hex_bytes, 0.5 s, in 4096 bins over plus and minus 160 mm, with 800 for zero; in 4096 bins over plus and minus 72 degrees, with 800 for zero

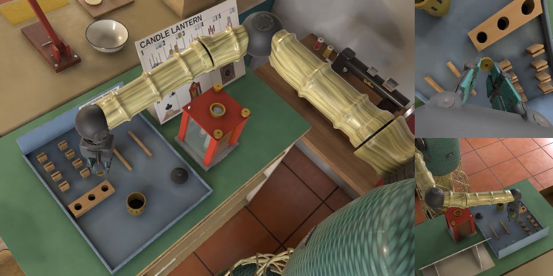R -151 995 482, -1 100 1, -100 -1 8, 23. Base. Camera 1056, 14 85 51, 99 -17 0

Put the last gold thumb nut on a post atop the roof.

7F47F3746800800800DFA800800800
